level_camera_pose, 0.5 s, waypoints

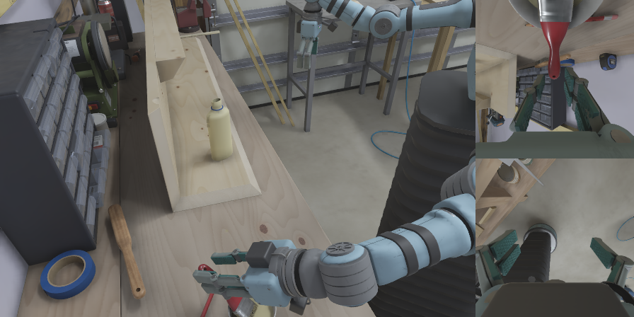R 225 509 1183, 0 100 0, 44 0 90, 120. L -68 502 336, -79 49 38, -43 1 -90, 36. Camera 1635, -4 62 78, 100 6 0
R556627546500600500544500590120 L483626334421549538457501410036

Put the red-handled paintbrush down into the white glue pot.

L478611336421548538457501410057
